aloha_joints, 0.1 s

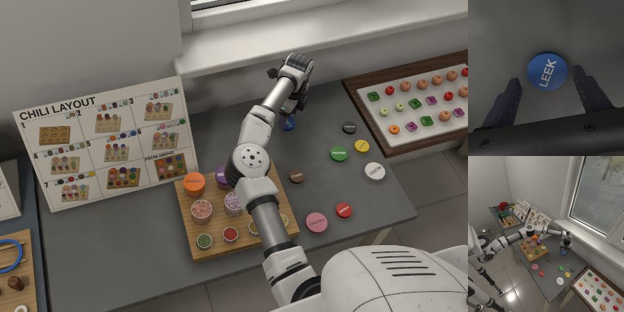R joints -8 96 100 57 80 86 94, 865 -232 36, 0 1 -100, 61 -79 0, 63. Torso joints 567. Base. Camera 109 241 1165, 50 -20 -84, -33 -94 3
[-0.131, 1.680, 1.737, 0.992, 1.390, 1.497, 1.644, 0.57, 0.567, 0.000, 0.000, 0.000]

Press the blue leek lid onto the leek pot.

[-0.129, 1.679, 1.738, 0.991, 1.394, 1.491, 1.642, 0.57, 0.567, 0.000, 0.000, 0.000]
